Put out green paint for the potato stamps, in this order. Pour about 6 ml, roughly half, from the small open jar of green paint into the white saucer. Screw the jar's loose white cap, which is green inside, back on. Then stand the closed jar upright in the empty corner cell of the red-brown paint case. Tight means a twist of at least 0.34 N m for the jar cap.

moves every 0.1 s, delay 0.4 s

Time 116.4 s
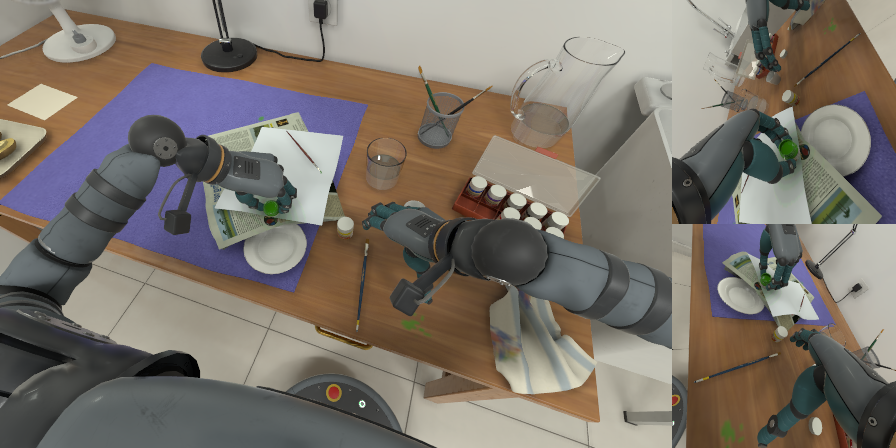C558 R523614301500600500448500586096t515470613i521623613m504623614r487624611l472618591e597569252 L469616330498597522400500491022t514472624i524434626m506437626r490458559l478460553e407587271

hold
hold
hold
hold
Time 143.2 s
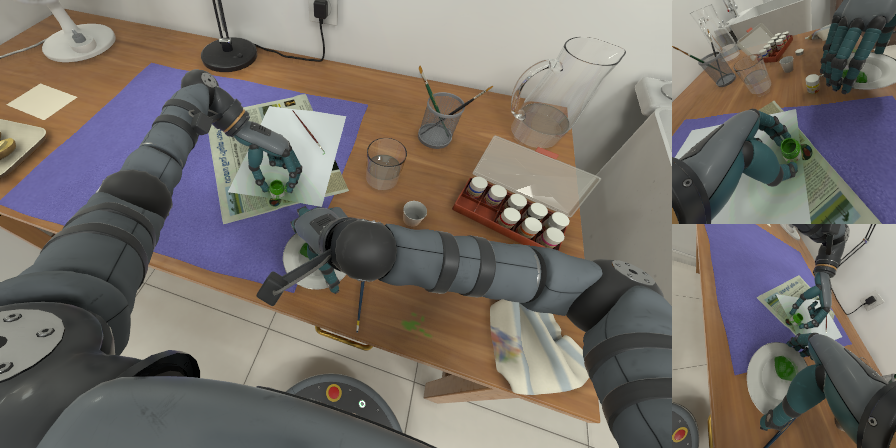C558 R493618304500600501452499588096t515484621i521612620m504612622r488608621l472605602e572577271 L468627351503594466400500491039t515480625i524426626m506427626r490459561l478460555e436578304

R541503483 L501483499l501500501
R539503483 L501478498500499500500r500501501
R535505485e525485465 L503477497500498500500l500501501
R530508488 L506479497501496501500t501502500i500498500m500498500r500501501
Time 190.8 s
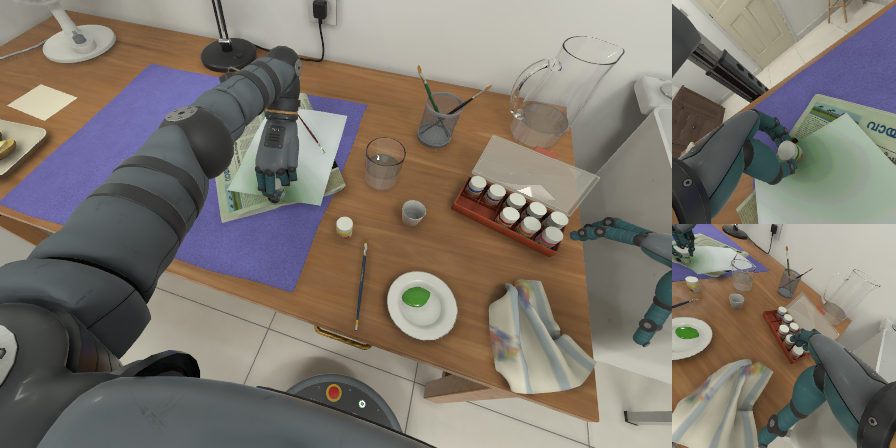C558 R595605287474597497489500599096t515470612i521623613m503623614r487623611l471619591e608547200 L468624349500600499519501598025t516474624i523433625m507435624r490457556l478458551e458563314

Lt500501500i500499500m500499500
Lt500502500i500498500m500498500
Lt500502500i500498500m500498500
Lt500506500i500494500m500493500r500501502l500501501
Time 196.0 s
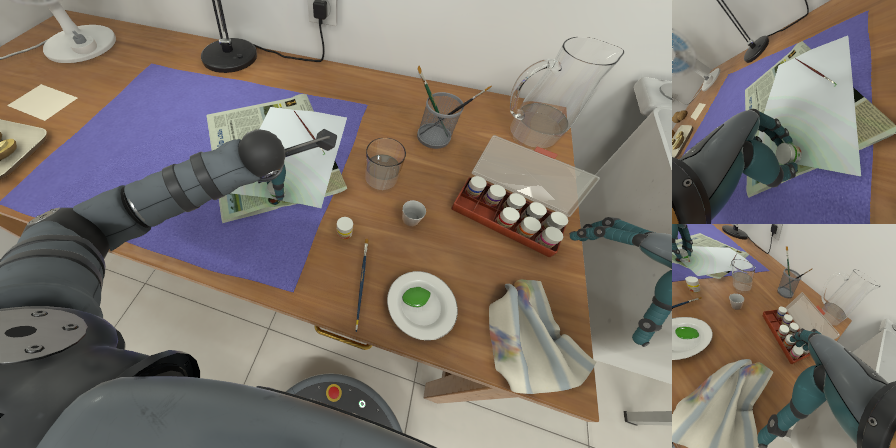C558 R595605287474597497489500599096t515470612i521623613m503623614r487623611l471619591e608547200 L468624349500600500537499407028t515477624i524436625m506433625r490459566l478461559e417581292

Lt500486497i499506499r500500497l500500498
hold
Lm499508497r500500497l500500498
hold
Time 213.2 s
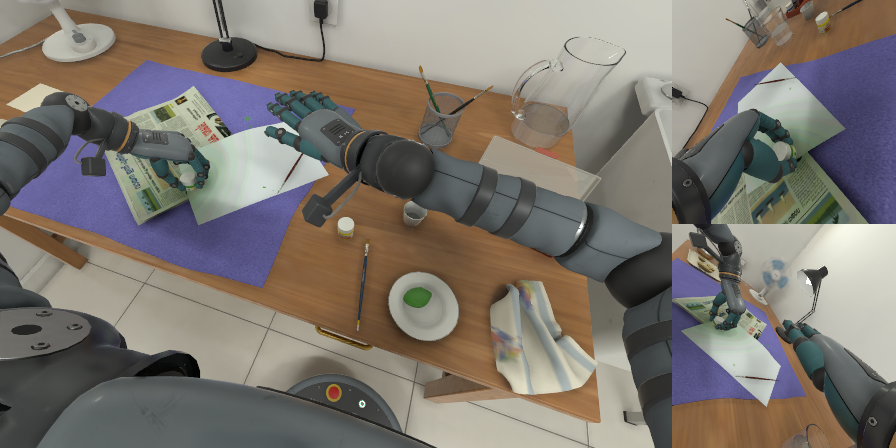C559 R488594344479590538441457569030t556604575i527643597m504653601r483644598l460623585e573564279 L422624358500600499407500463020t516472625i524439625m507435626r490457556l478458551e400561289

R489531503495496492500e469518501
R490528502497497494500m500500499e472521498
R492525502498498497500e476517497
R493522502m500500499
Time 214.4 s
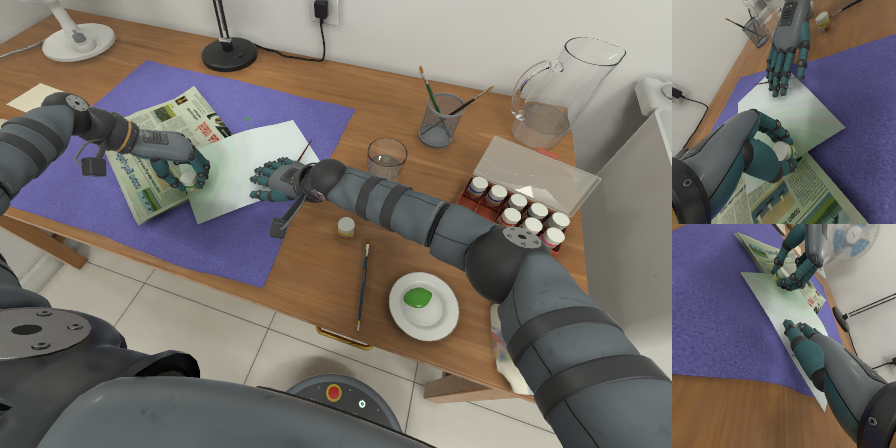C559 R476632348503599516423492563030t556604574i527643597m504653601r483644598l460623585e543572284 L422624358500600499407500463020t516472625i524439625m507435626r490457556l478458551e401561289

hold
R501501498
R501504498
R500505499
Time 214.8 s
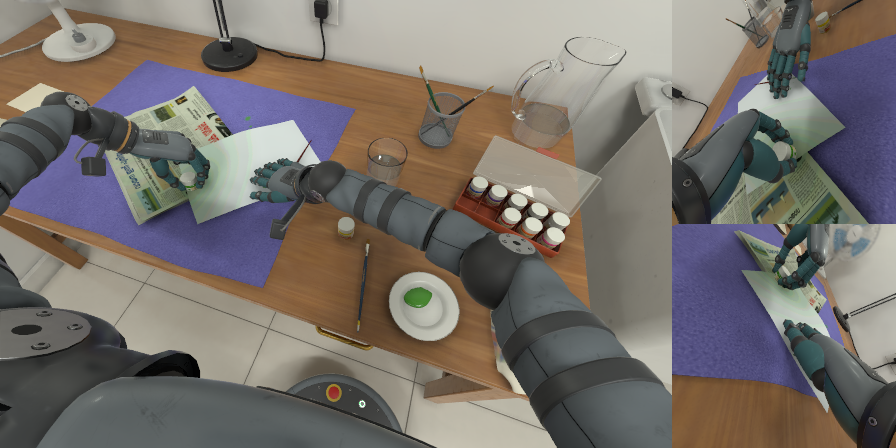C559 R475633348503599516423492563030t556604574i527643597m504653601r483644598l460623585e543573283 L422624358500600499407500463020t516472625i524439625m507435626r490457556l478458551e401561289

R500503498
R501503498
R501504498
Rm500500501
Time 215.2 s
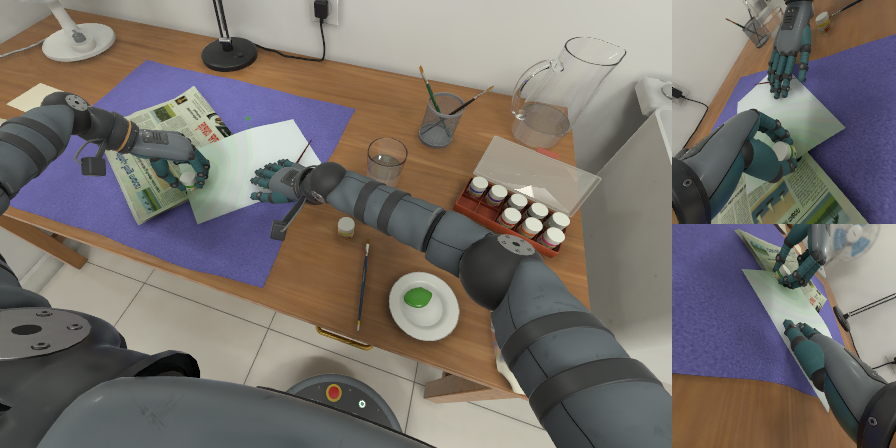C559 R476634349503599517423491563030t556604574i527643597m504653601r483644598l460623585e543573283 L422624358500600499407500463020t516472625i524439625m507435626r490457556l478458551e401561289

hold
hold
R501501498m500498502
R501503498i500499501
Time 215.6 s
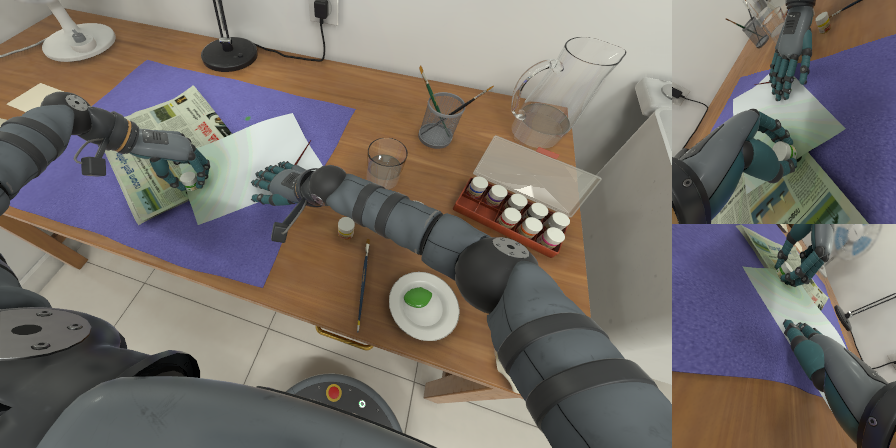C559 R476636349503599517423491563030t556604574i527644596m504654601r483644598l460623585e542574283 L422624358500600499407500463020t516472625i524439625m507435626r490457556l478458551e401561289

R501504498i501499501
R501504498m500497503
R501505498i501499502 L501500499
R501505498m500497504
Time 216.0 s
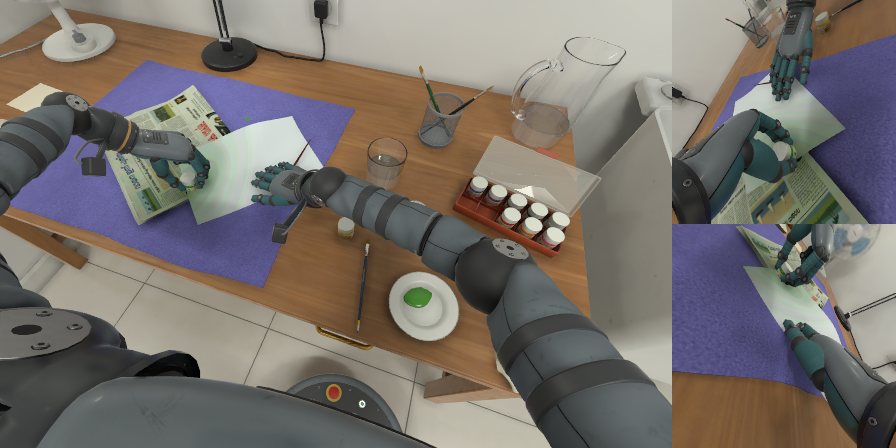C559 R475636349502599517423491563031t556604574i526644596m504654601r483644598l460623585e542574282 L422624358500600499407500463020t516472625i524439625m507435626r490457556l478458551e401561289

R501505497i501498503m501496505
R502505497i501497504m501495506
R502506497i501496504
Rm501494507
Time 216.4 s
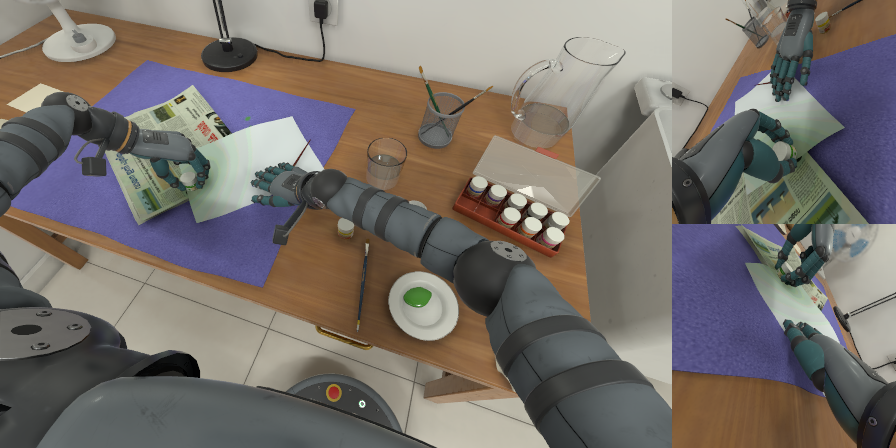C559 R475637349501598518423489563031t556604574i526645595m504655599r483644598l460623585e541575282 L422624358500600499407500463020t516472625i524439625m507435626r490457556l478458551e401561289

R502506497i501496505
R502507497i502495505m501493508
Ri502495506
Rm501492508
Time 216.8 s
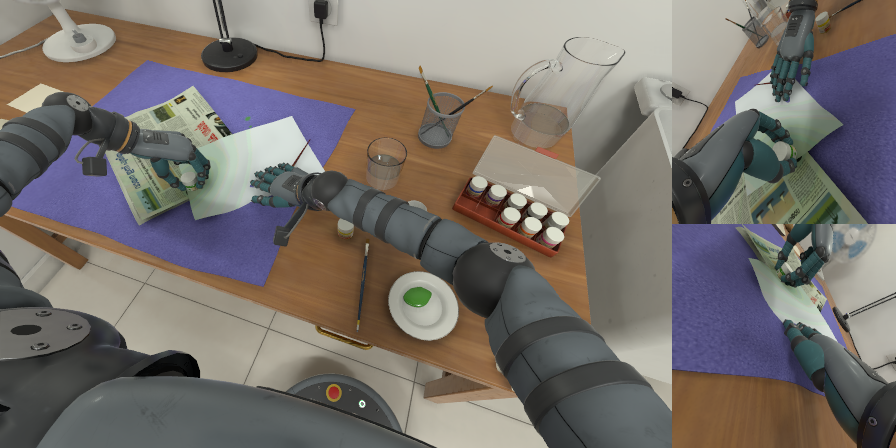C558 R474640344500598519422488562032t556604574i526645595m504656599r483644598l460623585e542578278 L422626353500600499408500461020t516472625i524439625m507435626r490457556l478458551e401564283

Ri502494506m501492509
R503507496i502494506
Ri502494506m501492509
hold
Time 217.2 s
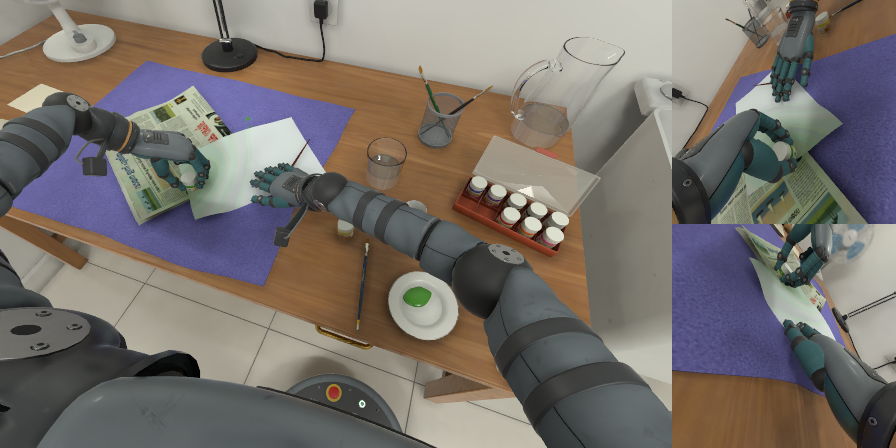C558 R474640345499598519422487562032t556604574i526645595m504655600r483644598l460623585e541578278 L422626353500600499408500461020t516472625i524439625m507435626r490457556l478458551e401564284

R504508496i502494507m502491509
hold
R504511496m502491509
R504514496i502493507m502491510
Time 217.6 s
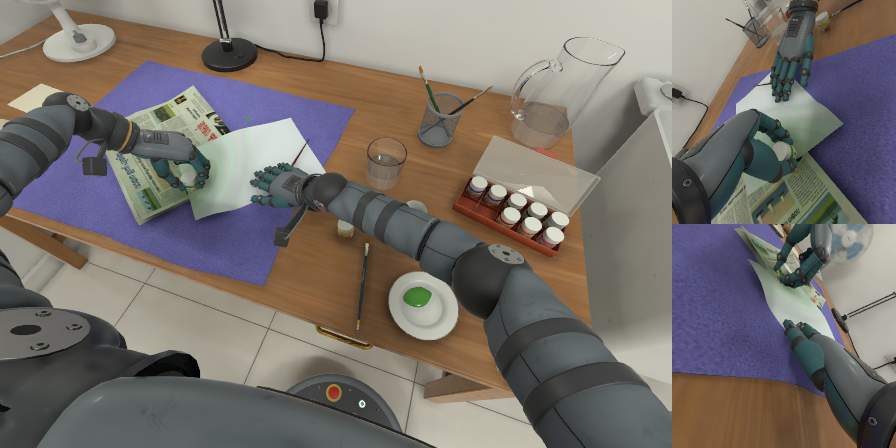C558 R474640345498598520423486562031t556604574i526644595m504655600r483644598l460623585e542578278 L422626353500600499408500461020t516472625i524439625m507435626r490457556l478458551e401564283

hold
Rm502490511
R504512495i503492509m502489511
hold
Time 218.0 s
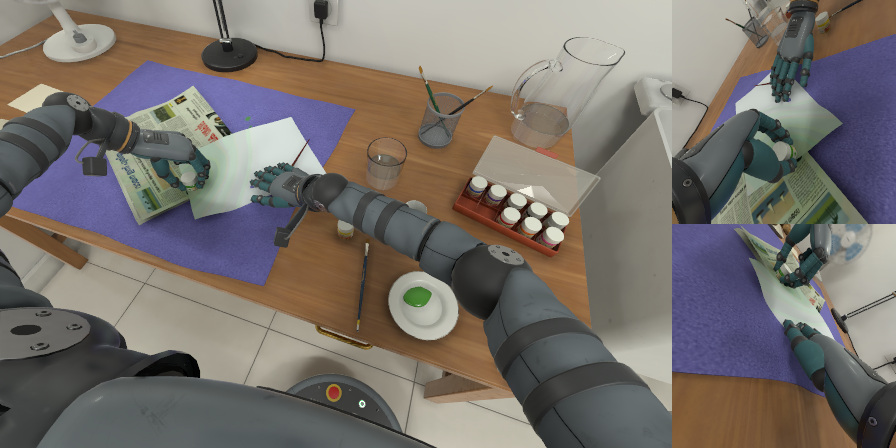C558 R474640345498598520423485562031t556604574i526645596m504654600r483644598l460623585e541579278 L422626353500600499408499461020t516472625i524439625m507435626r490457556l478458551e401564284

Rm502489512
Ri503491510m502488512
L500499499t500486496i499506498
Rm502488512 L498499499t500484496m499510496
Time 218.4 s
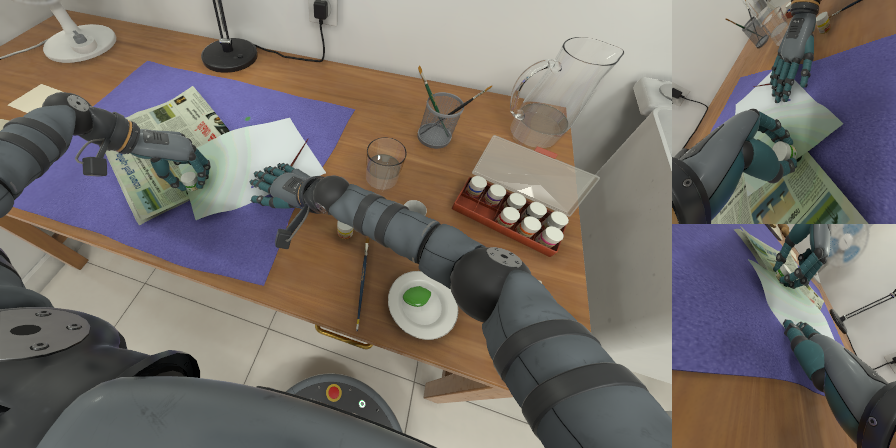C558 R474641345496598521423484561031t556604574i526645595m504655600r483644598l460623585e541579278 L422626353500600499408500461020t516472625i524439625m507435626r490457556l478458551e401564284

Ri503490510m502488512 L496498498i498507498
R505512495 L495498498
Rm502487513 L494499498m500511496
Ri503490510 L494500498
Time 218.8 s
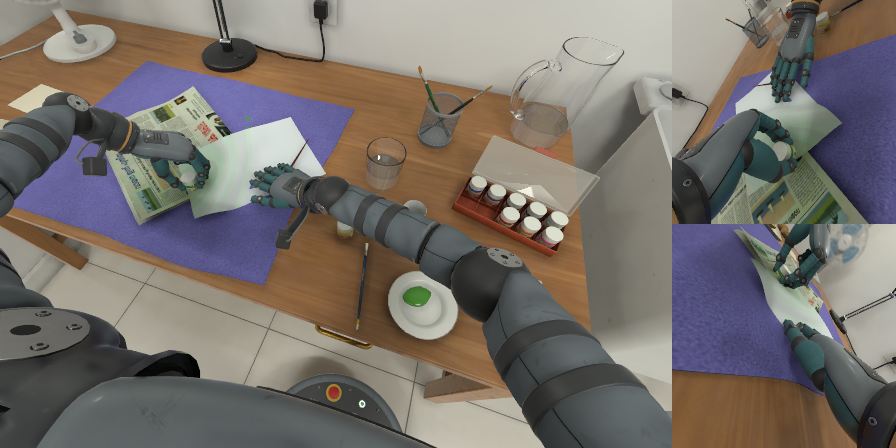C558 R473641345496598521423483561031t556604574i526645596m504654601r483644598l460623585e541579278 L422626353500600499408500461020t516472625i524439625m507435626r490457556l478458551e401564284

L493500498t501483494i499508497m500512495
L492500497t501481494i498510497m500514495
L492499497t501479493m500515494
Ri502489510m501486513
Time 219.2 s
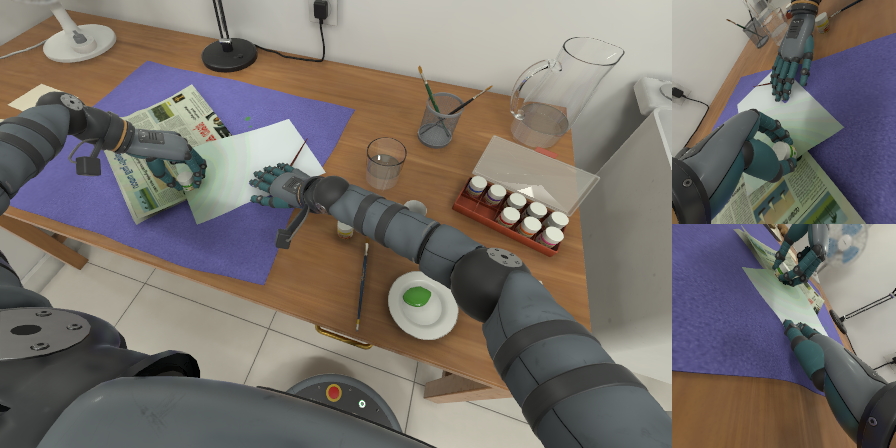C558 R473640345496598521423483561031t556604574i526644596m504654601r483644598l460623585e541579278 L420626353500600500408500461019t516471625i524439625m506435627r490457556l478458551e401563284

Li498512496
L497500498
Ri501489511m500486514
hold
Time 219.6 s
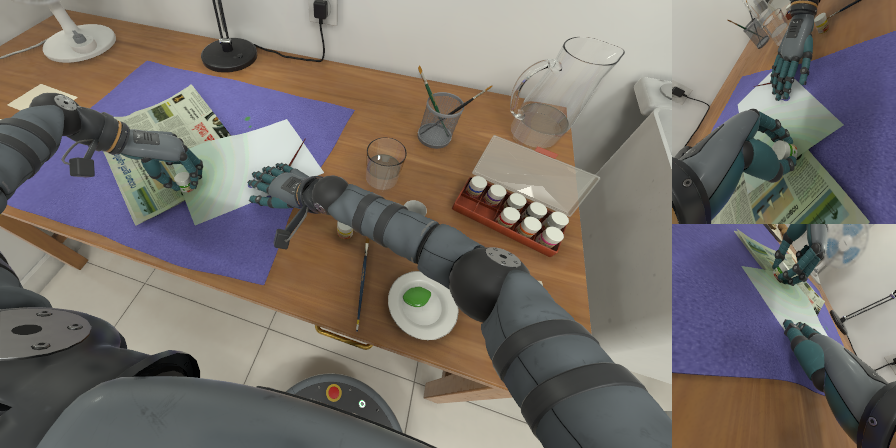C558 R473640345496598521422483561031t556604574i528644596m505654601r483644598l460623585e541579277 L418626352501600500408501462019t516469624i524438626m507433627r490457556l478458551e401563283

hold
hold
Rm499485514
Ri501489512
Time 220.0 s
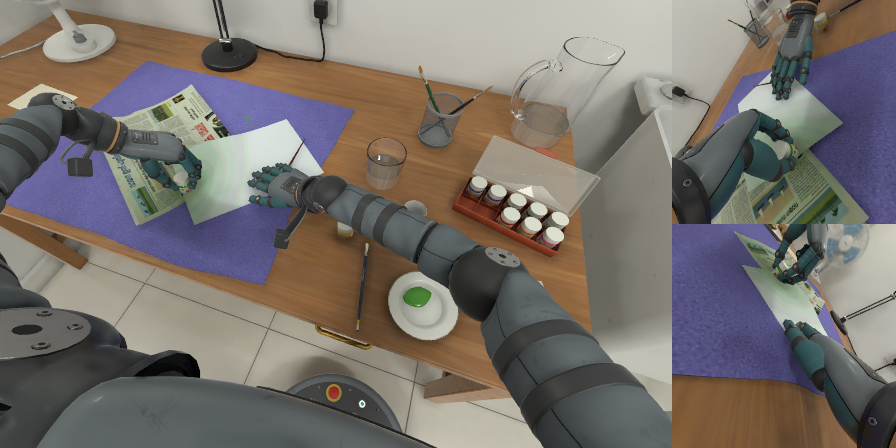C558 R473640345496598521422484561030t556604574i528644596m505654601r483644598l460623585e541579277 L418626352501600500408501462018t516469624i525438626m507433627r490457556l478458551e401563283

Ri500489512 Lt501479493i497512496m499517493
L495500498t501478492
Ri501488511 L492500498i497513496
L491500497
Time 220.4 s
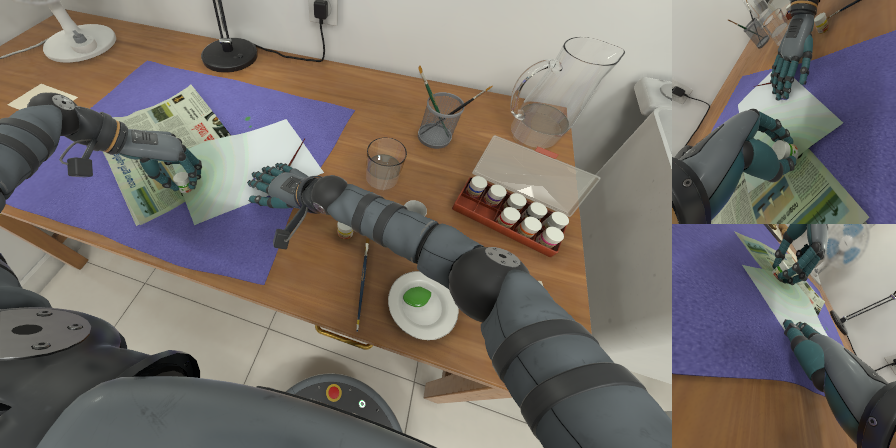C558 R473640345496598521422484561030t556604574i528644596m505654601r483644598l460623585e541579277 L418626352501600500408500462018t516469624i525438626m507433627r490457556l478458551e401563283

Ri500488511 L490500497
Rm499485514 L489500497
R511513496495502492500 L490500497
Rm498485514
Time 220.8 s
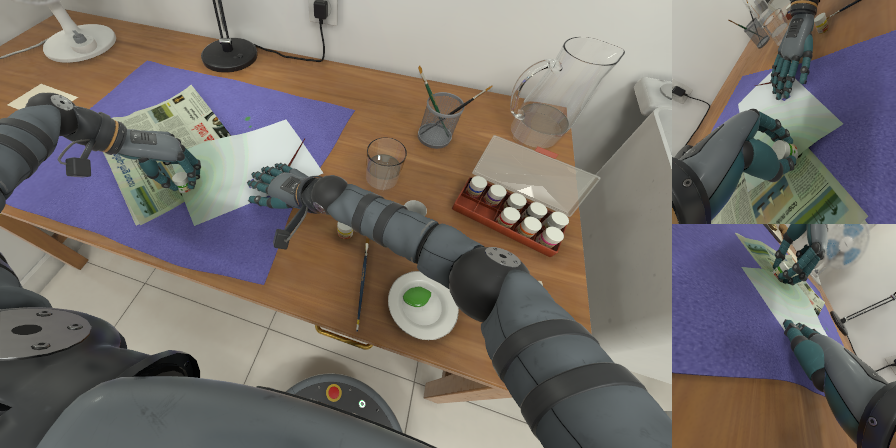C558 R472640345496598521422483560030t556604574i527644597m505654602r483644598l460623585e541579277 L417626352501600500408501462018t517468624i525437626m507433627r490457556l478458551e401563283

hold
hold
Ri499488511 L493501498
Ri498488511m497485514
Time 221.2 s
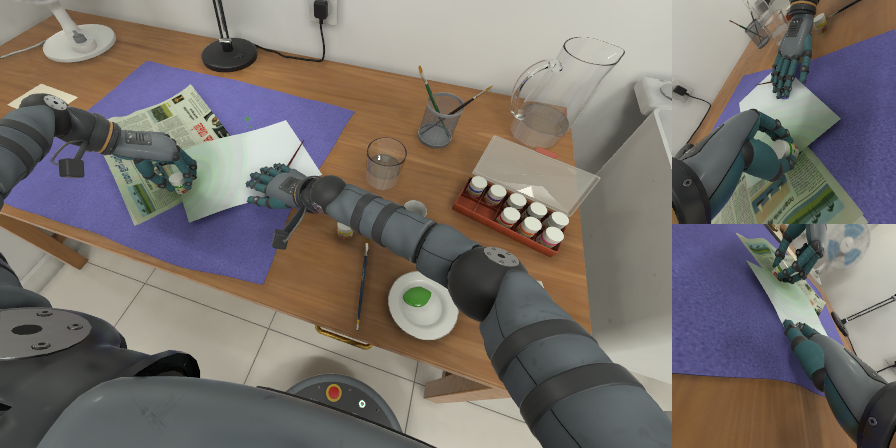C558 R472640344496598521422484560030t556604574i528644597m506654602r483644598l460623585e540579277 L415625352502600500408501462018t517467624i525437626m507432627r490457556l478458551e401563283

hold
hold
Lt501479492i497515495m499519492
Ri498488512m497485514 L492500498t501475490i496517494m499521491
